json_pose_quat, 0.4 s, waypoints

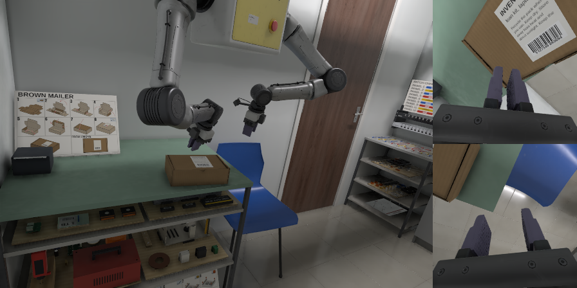R 15 -180 1047, 24 -11 -97, 32 -93 19, 47. L 99 66 980, 37 5 -93, -92 -15 -37, 11. Base. Camera -653 740 1332, 65 -70 -31, -70 -71 13
{"right": {"position": [0.015, -0.180, 1.047], "rotation": [0.076, 0.977, 0.170, 0.107], "gripper": 0.047}, "left": {"position": [0.099, 0.066, 0.980], "rotation": [0.143, -0.747, 0.637, -0.125], "gripper": 0.011}, "base": [0.000, 0.000, 0.000]}

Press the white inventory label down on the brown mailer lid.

{"right": {"position": [0.015, -0.180, 1.046], "rotation": [0.077, 0.977, 0.169, 0.109]}, "left": {"position": [0.120, 0.121, 1.012], "rotation": [0.145, -0.747, 0.636, -0.125], "gripper": 0.046}}
